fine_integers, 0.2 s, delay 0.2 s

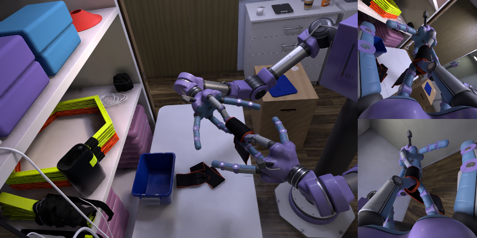R 700 -126 528, 0 99 -14, -7 -13 -99, 6, tips 0 -15 179, 132 0 168, 1 11 182, -131 0 169. L 700 -50 526, 0 -99 -14, 6 -14 99, 1, tips 0 10 182, 130 0 169, 4 -11 184, -130 0 169. Camera 1078 303 1140, -30 -66 -69, -83 54 -15
69959,-12552,52777,-17057,628,529,638,0,-1458,17921,13168,10,16824,67,1139,18154,-13093,-8,16917,69995,-5030,52594,17108,552,-457,104,0,964,18206,13039,6,16932,446,-1100,18407,-12982,-36,16915

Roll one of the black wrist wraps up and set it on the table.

69958,-12602,52789,-17060,631,528,2902,0,-2612,17788,14568,10,15724,5,2308,17871,-14493,-8,15818,69994,-4980,52591,17114,551,-459,0,0,17,17715,12945,7,16974,-37,297,17768,-13016,-36,16887
